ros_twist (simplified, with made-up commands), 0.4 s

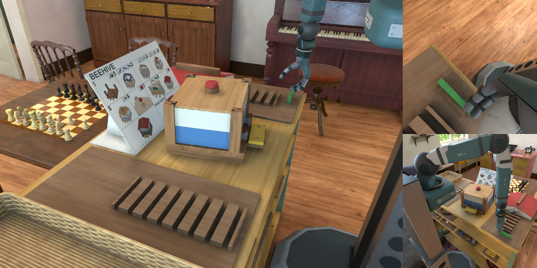R 371 -312 102, 64 0 -77, -77 -9 -64, 50, tips 15 9 124, 21 75 126, 4 74 125. Base. Camera 192 964 611, 35 -77 -53, -91 -42 0

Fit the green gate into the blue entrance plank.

twist: {linear: {x: -0.002, y: -0.008, z: -0.031}, angular: {x: 0.01, y: 0.01, z: -0.09}}
gripper: {position: 0.050}
thumb: {thumb_x: 0.000, thumb_y: 0.000, thumb_z: 0.000}
index: {index_x: 0.000, index_y: 0.000, index_z: 0.000}
middle: {middle_x: 0.000, middle_y: 0.000, middle_z: 0.000}
cmd_vel: {linear: {x: 0.000, y: 0.000}, angular: {z: 0.000}}
